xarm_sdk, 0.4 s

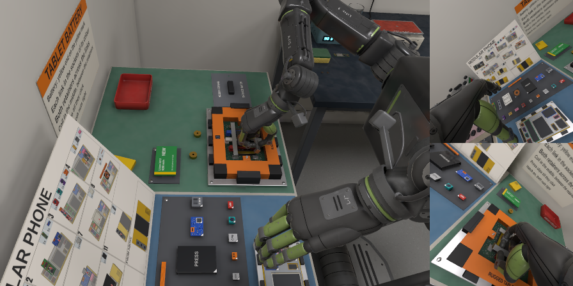R 397 -91 35, -16 0 -99, 99 0 -16, 0, tips 18 35 107, 21 55 107, 6 45 63, -10 42 56, -22 42 51. L 409 297 247, 0 0 -100, -100 0 0, 96, tips 15 12 123, 21 -106 124, 4 -106 125, -13 -107 122, -28 -104 102. Base. Camera 577 536 710, -7 -68 -73, -100 3 7
right.set_servo_cartesian([396.9, -91.3, 35.2, -170.8, 0.1, 89.8])
right.set_gripper_position(0)
right.move_thumb(17.9, 35.2, 107.0)
right.move_index(20.6, 54.7, 106.6)
right.move_middle(6.5, 44.7, 62.7)
right.move_ring(-10.1, 42.0, 56.3)
right.move_little(-21.8, 41.9, 51.3)
left.set_servo_cartesian([409.2, 296.6, 247.1, 180.0, -0.2, -90.0])
left.set_gripper_position(850)
left.move_thumb(15.1, 12.0, 123.1)
left.move_index(21.1, -105.7, 124.2)
left.move_middle(4.0, -106.2, 125.3)
left.move_ring(-12.5, -106.9, 121.5)
left.move_little(-28.1, -104.4, 102.2)
base.move(0.0, 0.0, 0.0)

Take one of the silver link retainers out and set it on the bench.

right.set_servo_cartesian([396.8, -92.0, 45.9, -170.8, 0.2, 89.8])
right.move_thumb(19.9, 45.2, 101.0)
right.move_index(20.6, 47.7, 103.6)
right.move_middle(6.5, 44.8, 62.6)
right.move_ring(-10.0, 43.1, 55.3)
right.move_little(-21.3, 41.4, 51.6)
left.set_servo_cartesian([409.3, 296.5, 246.9, 180.0, -0.2, -90.0])
base.move(0.1, -0.2, 0.0)
